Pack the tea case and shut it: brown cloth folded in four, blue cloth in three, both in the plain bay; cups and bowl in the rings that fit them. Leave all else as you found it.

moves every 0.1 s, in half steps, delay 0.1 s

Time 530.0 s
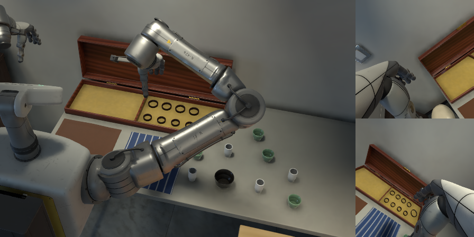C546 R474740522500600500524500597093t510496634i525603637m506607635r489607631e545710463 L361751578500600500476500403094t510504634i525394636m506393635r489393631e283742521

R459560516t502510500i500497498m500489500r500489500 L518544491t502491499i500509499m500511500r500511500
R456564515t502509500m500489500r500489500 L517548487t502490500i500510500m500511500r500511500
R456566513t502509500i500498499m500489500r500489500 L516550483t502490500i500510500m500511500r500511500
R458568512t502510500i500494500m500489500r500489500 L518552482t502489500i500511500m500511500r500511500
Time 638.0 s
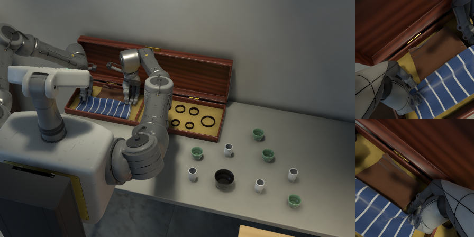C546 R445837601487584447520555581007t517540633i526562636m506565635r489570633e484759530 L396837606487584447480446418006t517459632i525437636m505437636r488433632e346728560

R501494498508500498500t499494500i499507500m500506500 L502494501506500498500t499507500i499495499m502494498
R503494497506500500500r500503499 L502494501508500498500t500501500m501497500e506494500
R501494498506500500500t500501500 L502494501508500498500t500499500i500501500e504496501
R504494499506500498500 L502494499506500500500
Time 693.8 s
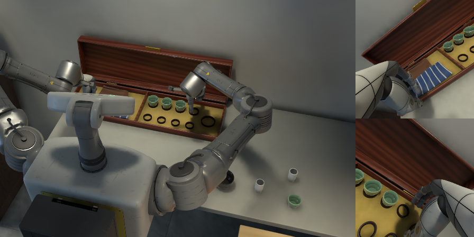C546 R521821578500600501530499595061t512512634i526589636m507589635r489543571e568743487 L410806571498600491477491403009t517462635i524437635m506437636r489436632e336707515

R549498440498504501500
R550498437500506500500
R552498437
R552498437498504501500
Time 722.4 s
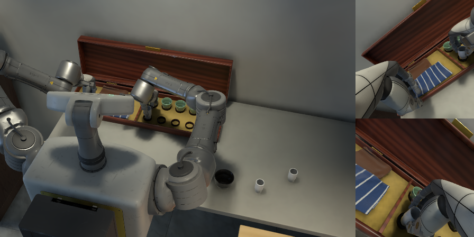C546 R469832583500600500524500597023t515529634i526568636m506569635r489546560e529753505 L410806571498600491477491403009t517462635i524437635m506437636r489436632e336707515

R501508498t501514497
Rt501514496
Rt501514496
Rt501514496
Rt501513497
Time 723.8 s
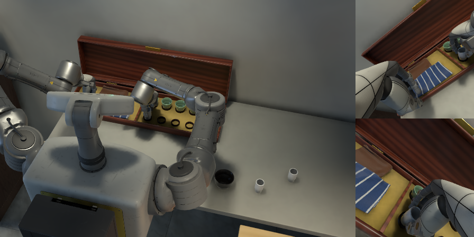C546 R469834583500600500524500597026t515527634i526570636m506570635r489546560e528755505 L410806571498600491477491403009t517462635i524437635m506437636r489436632e336707515

Rt499495500i500506500m500505500
Rt499492500i500510500m500509500r500498505
Ri499510500m500510500r500497507
Rt499497500r500498508
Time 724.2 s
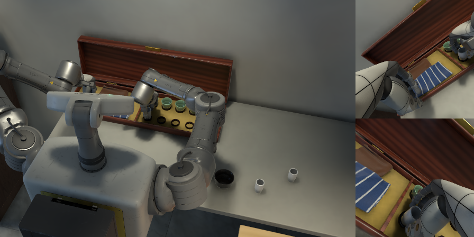C546 R469834582500600500524500597042t514521634i526579636m506578635r489544564e528755505 L410806571498600491477491403009t517462635i524437635m506437636r489436632e336707515

Rr500499506
Rr500500504
Rr500500503
hold
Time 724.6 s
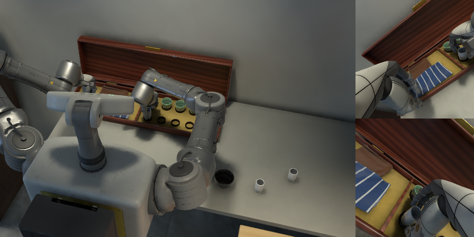C546 R469834582500600500524500597045t514520634i525581636m506581635r489544571e528755505 L410806571498600491477491403009t517462635i524437635m506437636r489436632e336707515

R501488498
R501472498
R504456493500498500500
R510448485
R521454467500496500500e541480492
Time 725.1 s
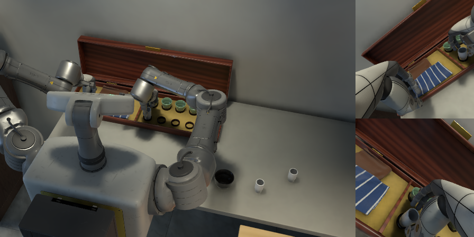C546 R469829582500600500523500597045t514520634i525581636m506581635r489544571e530752505 L410806571498600491477491403009t517462635i524437635m506437636r489436632e336707515

R532466447500494500500e561486482
R540478436500492500500
R541488434500492500500
R539496432498492501500
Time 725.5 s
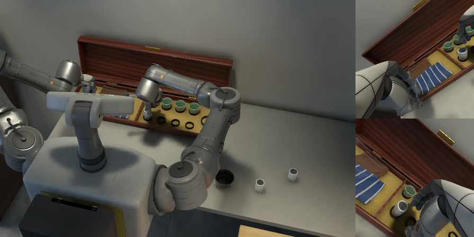C546 R475821573500600501519499598045t514520634i525581636m506581635r489544571e542747502 L410805571498600491477491403009t517462635i524437635m506437636r489436632e336707515

R539498432498492501500
R541498432498490501500
R542498431498490501500
R542498431498492501500
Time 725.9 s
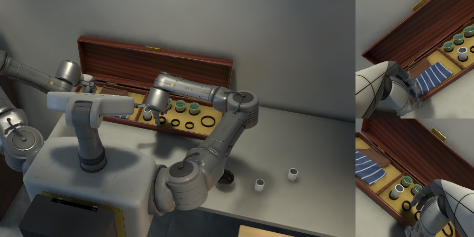C546 R484821557500600501512499599045t514520634i525581636m506581635r489544571e558744493 L410806571498600491477491403009t517462635i524437635m506437636r489436632e336707515

R542500429498492499500
R542500429498492499500
R542498429498492501500
R543498427498492501500
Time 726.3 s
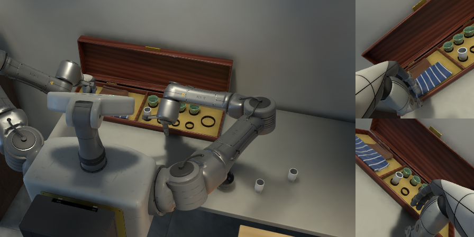C546 R491821545500600501507499600045t514520634i525581636m506581635r489544571e567742487 L410806571498600491477491403009t517462635i524437635m506437636r489436632e336707515

R543500427500492500500
R544500429500492500500
R542500429498492499500
R542500429498492499500
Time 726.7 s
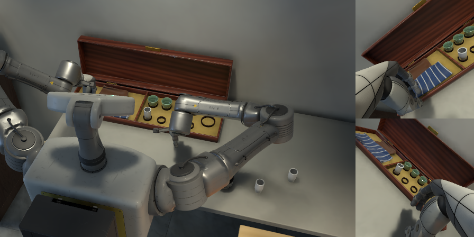C546 R502820528500600501500499600045t514520634i525581636m506581635r489544571e581739473 L411806571498600491477491403009t517462635i524437635m506437636r489436632e336707515

R542500429498492501500
R540498430498492501500
R540500430500492500500
R538502437500492500500
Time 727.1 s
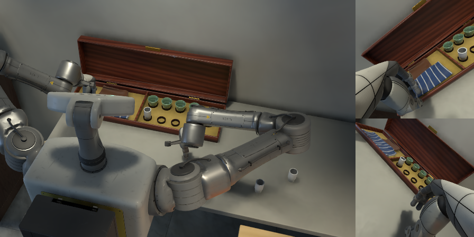C546 R509821515500600500495500600045t514520634i525581636m506581635r489544571e588737463 L411806571498600491477491403009t517462635i524437635m506437636r489436632e336707515

R532506445498494501500
R524508455498496501500
R518508468500496500500
R511506480
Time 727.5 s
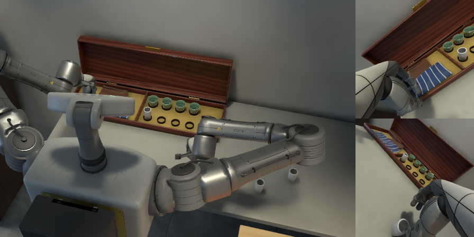C546 R517822503499600500490499599045t514520634i525581636m506581635r489544571e595735449 L411805571498600491477491403009t517462635i524437635m506437636r489436632e336707515

hold
hold
R499498498
hold
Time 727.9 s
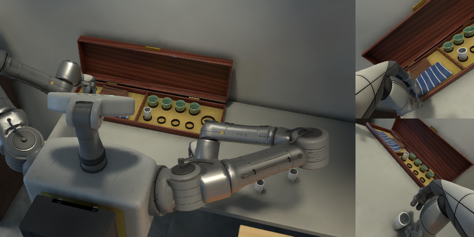C546 R518823501500600500489499599045t514520634i525581636m506581635r489544571e595735448 L411806571498600491477491403009t517462635i524437635m506437636r489436632e336707515

R498504499
R492512500
R492524500
R496534499
R498538499
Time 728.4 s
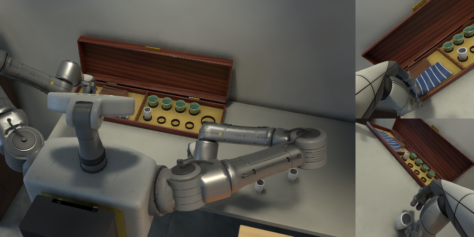C546 R517826501500600500489500599045t514520634i525581636m506581635r489544571e594739450 L411806571498600491477491403009t517462635i524437635m506437636r489436632e336707515

R499536498
R499530498
R499524496
R499514498
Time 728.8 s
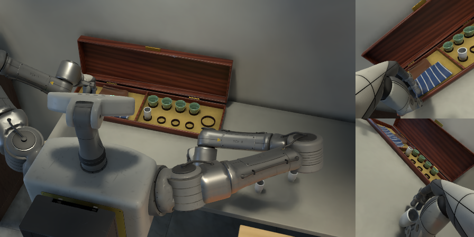C546 R516833501500600500489500599045t514520634i525581636m506581635r489544571e594743451 L411805571498600491477491403009t517462635i524437635m506437636r489436632e336707515

hold
hold
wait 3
R499500498
R498500499
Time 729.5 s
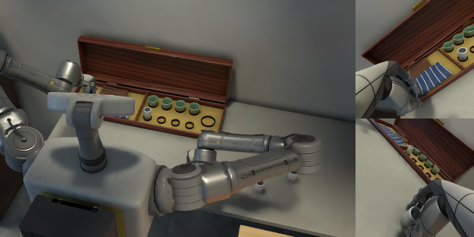C546 R516835501500600500489499599045t514520634i525581636m506581635r489544571e594745451 L411806571498600491477491403009t517462635i524437635m506437636r489436632e336707515

hold
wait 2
Rt501504500i500495500m500496500
Rt501505500i500494500m500495500
Rt501505500i500494500m500495500
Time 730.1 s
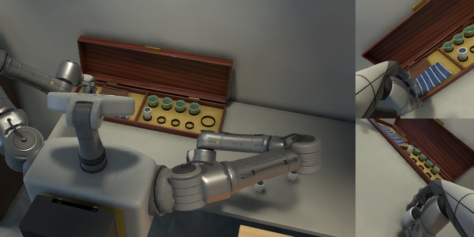C546 R516835502500600500489500599041t514522634i525579636m506580635r489544571e594745451 L411806571498600491477491403009t517462635i524437635m506437636r489436632e336707515

Rt501505500i500494500m500495500
Rt501504500i500494500m500495500
Rt501504500i500494500m500495500
Rt501504500i500494500m500495500
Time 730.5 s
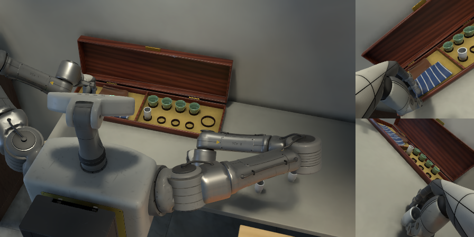C546 R516835502500600500489500599030t515527634i525572636m506574635r489544571e594745451 L411806571498600491477491403009t517462635i524437635m506437636r489436632e336707515

Rt500501500i500493500m500495500
Rt500499500i500499499m500495500
Rt500504499i500497499m500499499
Rt501512497i499496498m500498498r500500498
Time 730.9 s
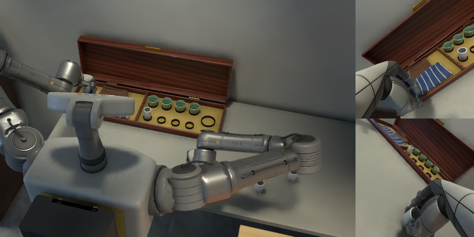C546 R516835502500600500489499599026t514526635i526568636m506568636r489544571e594745451 L411806571498600491477491403009t517462635i524437635m506437636r489436632e336707515

Rt502517496i499493498m500497498r500500497
Rt501512497i499494498r500500497
Rt501511498r500500497
Rt501510498i499493498r500500497
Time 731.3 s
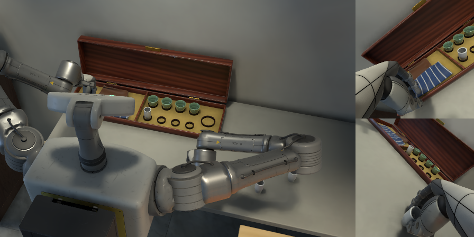C546 R516835502500600500489500599023t515529634i526568636m506570635r489544569e594745451 L411806571498600491477491403009t517462635i524437635m506437636r489436632e336707515

Rt501510498r500500497
hold
Rt501511498r500501497
hold
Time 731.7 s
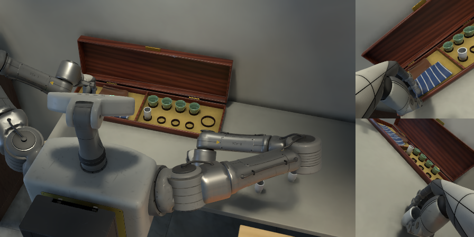C546 R516835502500600500489500599023t515529634i526568636m506569635r489544565e594745451 L411806571498600491477491403009t517462635i524437635m506437636r489436632e336707515

hold
R499482498t501511498r500501497
R500466500t501511497
R497454505
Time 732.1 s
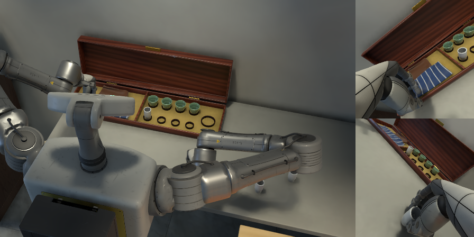C546 R516833502500600500489499599023t515529634i526568636m506569635r489545562e594744451 L411806571498600491477491403009t517462635i524437635m506437636r489436632e336707515

R493446510
R486442525499502498500e488460529
R483444540499506498500
R479458550500506500500
